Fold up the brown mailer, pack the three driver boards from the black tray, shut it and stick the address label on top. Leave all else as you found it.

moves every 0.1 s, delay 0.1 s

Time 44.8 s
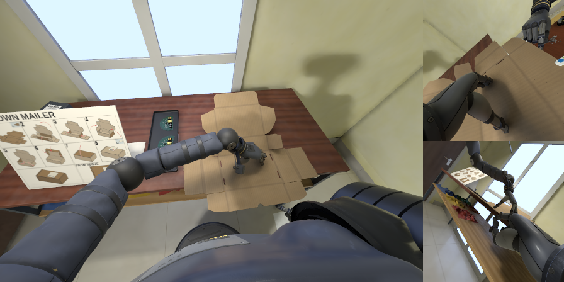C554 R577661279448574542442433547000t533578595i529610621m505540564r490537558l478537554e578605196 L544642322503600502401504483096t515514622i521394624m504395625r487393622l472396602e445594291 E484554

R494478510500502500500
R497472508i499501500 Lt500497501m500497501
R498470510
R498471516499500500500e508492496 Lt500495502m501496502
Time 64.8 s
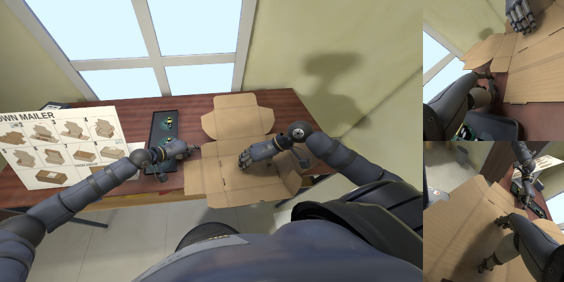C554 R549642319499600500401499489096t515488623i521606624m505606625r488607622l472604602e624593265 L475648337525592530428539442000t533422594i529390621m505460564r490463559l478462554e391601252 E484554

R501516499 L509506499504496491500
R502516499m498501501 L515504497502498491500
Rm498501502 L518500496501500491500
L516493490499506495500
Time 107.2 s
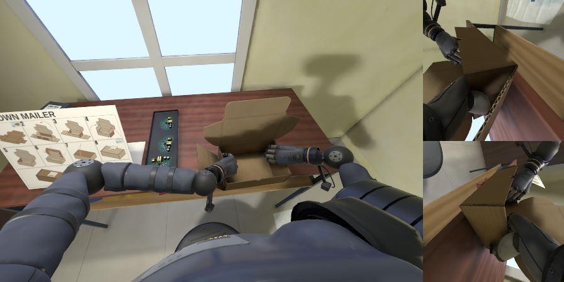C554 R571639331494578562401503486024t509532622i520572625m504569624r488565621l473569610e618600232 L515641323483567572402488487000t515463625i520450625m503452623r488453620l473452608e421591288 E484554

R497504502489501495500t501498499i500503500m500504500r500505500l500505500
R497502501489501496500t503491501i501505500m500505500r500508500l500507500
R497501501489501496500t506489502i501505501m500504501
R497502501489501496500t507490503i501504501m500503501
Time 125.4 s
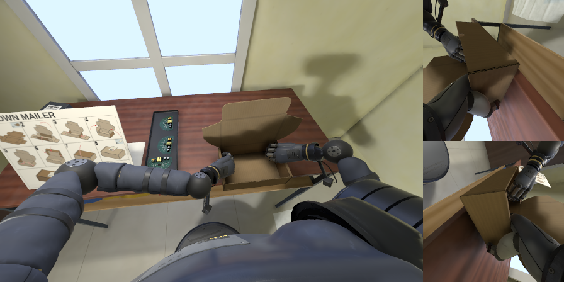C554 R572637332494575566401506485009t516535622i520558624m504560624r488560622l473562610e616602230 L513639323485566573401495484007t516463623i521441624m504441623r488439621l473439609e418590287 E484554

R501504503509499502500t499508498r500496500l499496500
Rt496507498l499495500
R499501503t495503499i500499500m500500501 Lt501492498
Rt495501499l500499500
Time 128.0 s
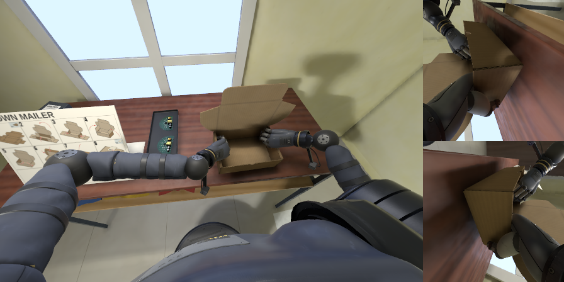C554 R564632355484562577403505475004t515536623i520556625m504555624r487553621l473554609e615606254 L506632340477561575403494475005t517461623i521442624m504441624r487442621l472441610e416583289 E484554

hold
L500499498500500500500
hold
hold
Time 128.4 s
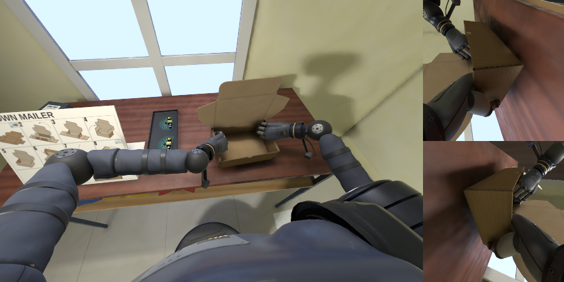C554 R563631359482562577404505473004t515537623i520556625m504555624r487553621l473554609e615606257 L505631343475561575404494473005t517461623i521442624m504441624r487442621l472441610e416582290 E484554

hold
hold
R499499499
R499499498
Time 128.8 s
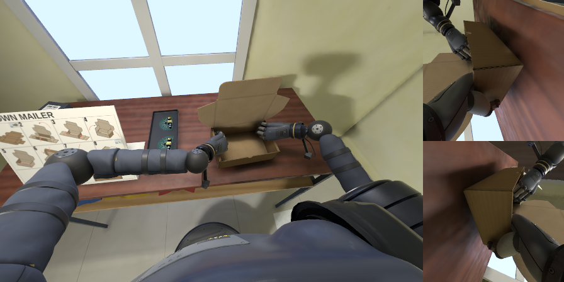C554 R563632359482562577404505473004t515537623i520556625m504555624r487553621l473554609e615606256 L505631343475561575404494473005t517461623i521442624m504441624r487442621l472441610e416582289 E484554

R499499498t502524490l497501501
hold
hold
hold
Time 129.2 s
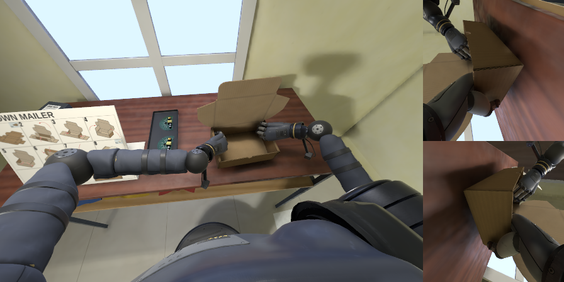C554 R563631359482562577404505473004t515536623i520556625m504555624r487553621l473554609e615606256 L505631343475561575404494473005t517461623i521442624m504441624r487442621l472441610e416582289 E484554

B500500496
B500500487
B500500476
L502500500 B500500467
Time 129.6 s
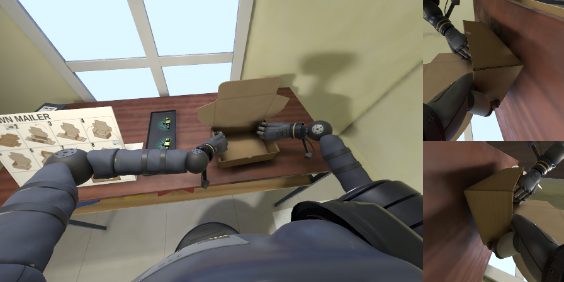C554 R563631359482562577404505473004t515536623i520556625m504555624r487553621l473554609e615606256 L505631343475562575404494473005t517461623i521442624m504441624r487442621l472441610e416582289 E484554

R501500499 B500500458
L502499500 B500500449
L502499500 B500500442
R500500499 B500500436
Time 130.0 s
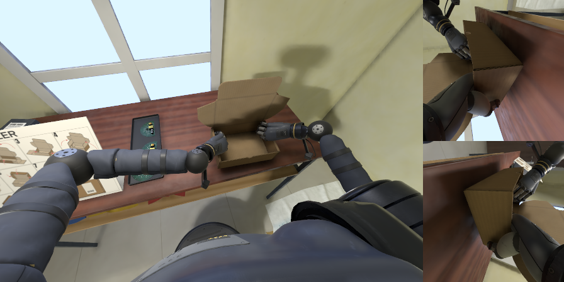C554 R563631359482562577404505473004t515536623i520556625m504555624r487553621l473554609e615606256 L505631343475562575404494473005t517461623i521442624m504441624r487442621l472441610e417582289 E484554

B500500430
R500500499500500500500m501496499r500498499l496501500 B500500426
B499500423
B499500421
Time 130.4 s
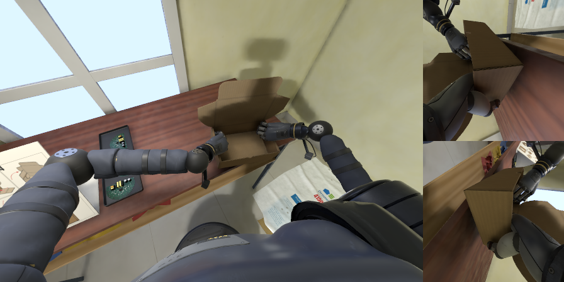C554 R563631359482562577404506473004t515536623i520556625m504555624r487553621l472554609e615606256 L505631343475562575404494473005t517461623i521442624m504441624r487442621l472441610e417582289 E484554

B500500420
B500500421
L501500500 B500500423
B500500426
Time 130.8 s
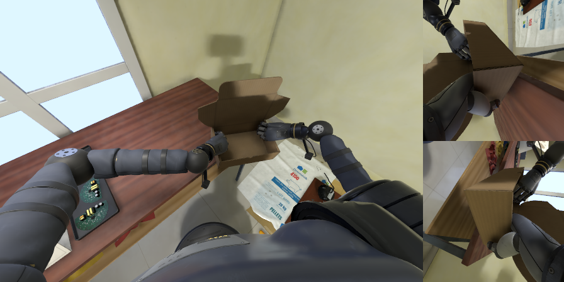C554 R563631359482562577404506473004t515536623i520556625m504555624r487553621l472554609e615606256 L505631343475562575404494473005t517461623i521442624m504441624r487442621l472441610e417582289 E484554

B500500430
B499500436
B499500443
B500500450
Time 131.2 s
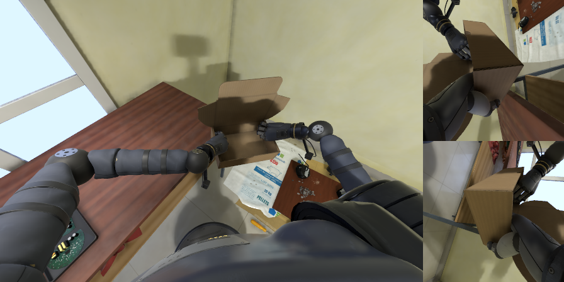C554 R563631359482562577404505473004t515536623i520556625m504555624r487553621l472554609e615606256 L505631343475561575404494473005t517461623i521442624m504441624r487442621l472441610e416582289 E484554

B500500458
R498500500 B500500468
L499500500 B500500478
Lt502476489i499510496 B500500487
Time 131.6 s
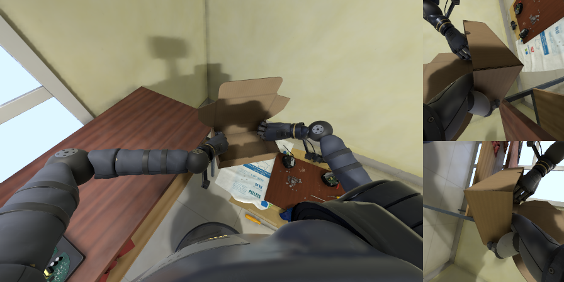C554 R563632359482562577404505473004t515536623i520556625m504555624r487553621l472554609e615606256 L505631343475561575404494473005t517461623i521442624m504441624r487442621l472441610e416582289 E484554

R497499500 L499499500 B502500495
B513500500
B528500501
B542500502
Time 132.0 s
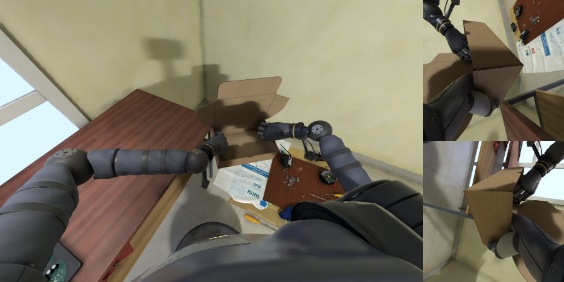C554 R563631360482561577404506473004t515536623i520556625m504555624r487553621l472554609e614607258 L505631344475561575404494473005t517461623i521442624m504441624r487442621l472441610e416582291 E484554

B550500502
B552500502
Lr501504498 B547500501
B536500501
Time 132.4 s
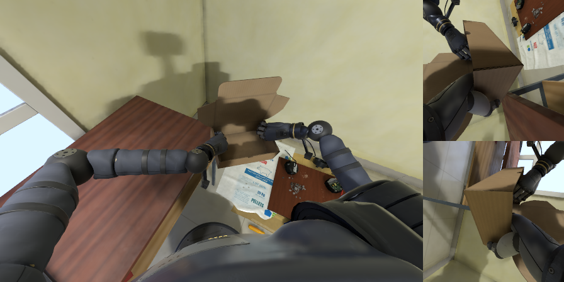C554 R563632359482562577404506473004t515536623i520556625m504555624r487553621l472554609e615606255 L505632342475562575404494473005t517461623i521442624m504441624r487442621l472441610e417582288 E484554

Rm500496498r501499500 B521500501
Lr501503499 B507500502
B500500506
Lr500503499 B499500513
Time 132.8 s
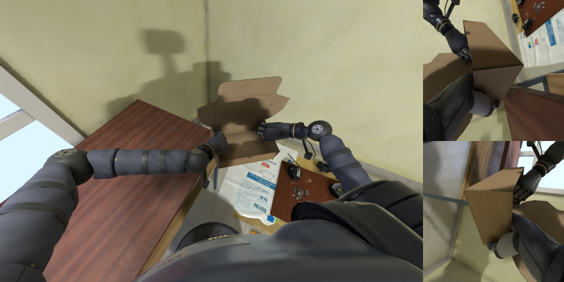C554 R563631359482562577404506473004t515536623i520556625m504555624r488554621l472554609e615606256 L505631343475562575404494473005t517461623i521442624m504441624r488441621l472441610e416582289 E484554

Lm500503499 B499500522
R497501502 L499501502 B500500531
B500500540
B500500547
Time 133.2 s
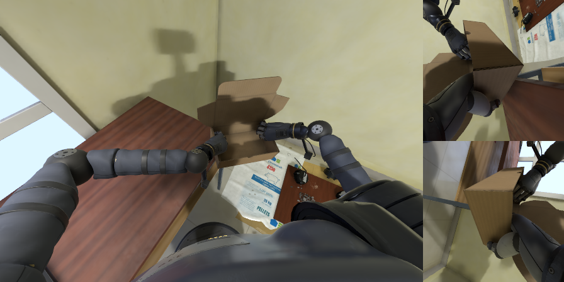C554 R562631359482562577404506473004t515536623i520556625m504555624r488554621l472554609e615606256 L505631343475562575404494473005t517461623i521442624m504441624r488441621l472441610e416582289 E484554

B500500554
B500500560
R498500500 L500500500 B500500565
B500500570
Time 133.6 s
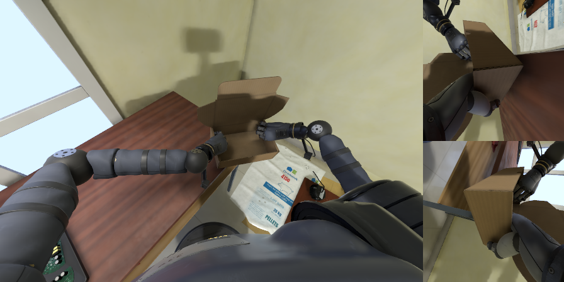C554 R562631359482562577404506473004t515536623i520556625m504555624r488554621l472554609e615606256 L505631343475561575404494473005t517461623i521442624m504441624r488441621l472441610e416582289 E484554

B500500574
B500500577
B500500579
B500500581
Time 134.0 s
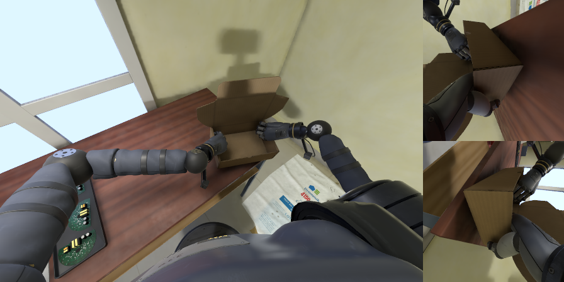C554 R562631359482562577404506473004t515536623i520556625m504555624r488554621l472554609e615606256 L505631343475561575404494473005t517461623i521442624m504441624r488441621l472441610e416582289 E484554

B500500582
B500500582
B501500581
B501500578
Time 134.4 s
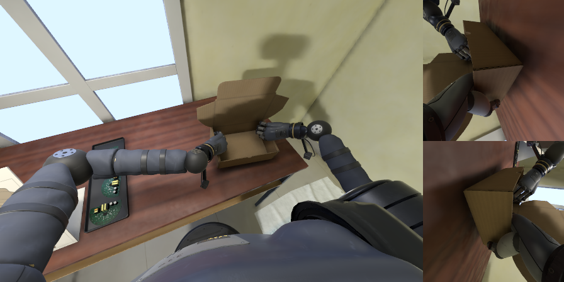C554 R562631359482562577404506473004t515536623i520556625m504555624r488554621l472554609e615606257 L505631343475562575404494473005t517461623i521442624m504441624r488441621l472441610e416582289 E484554

B500500575
B500500572
L501499499 B500500567
B500500561
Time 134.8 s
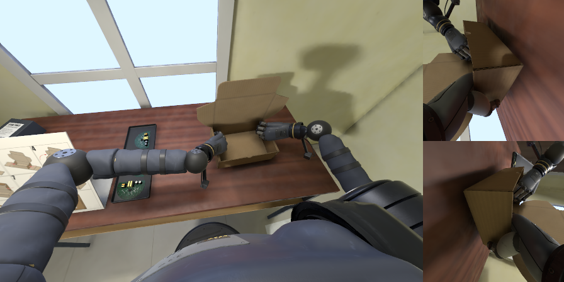C554 R562631359482562577404506473004t515536623i520556625m504555624r488554621l472554609e615606257 L505631343475562575404494473005t517461623i521442624m504441624r488441621l472441610e416582289 E484554

B500500555
B500500549
B500500542
R500500499 L502499499 B500500534
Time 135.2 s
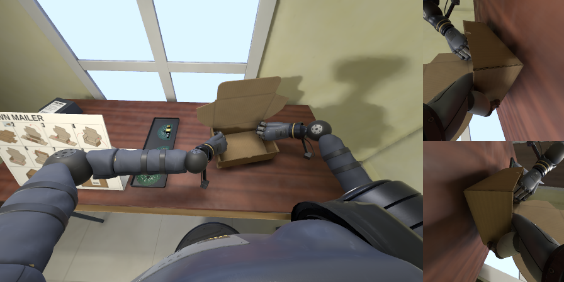C554 R562631359482562577404506473004t515536623i520556625m504555624r488554621l472554609e615606256 L505631343475562575404494473005t517461623i521442624m504441624r488441621l472441610e416582289 E484554

B500500526
Rl498501500 B500500517
R501500499 L503499500 B500500509
hold
